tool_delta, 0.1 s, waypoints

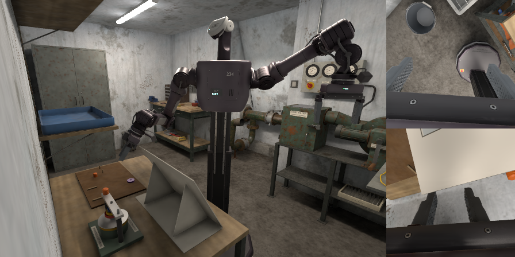R -331 362 868, -52 83 -20, 34 -1 -94, 40. L 490 144 672, 0 100 0, -99 0 12, 110. Base. Camera 1410, 0 25 97, 100 0 0

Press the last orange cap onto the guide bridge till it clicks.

R489366560509494511500 L501500500 B500500500
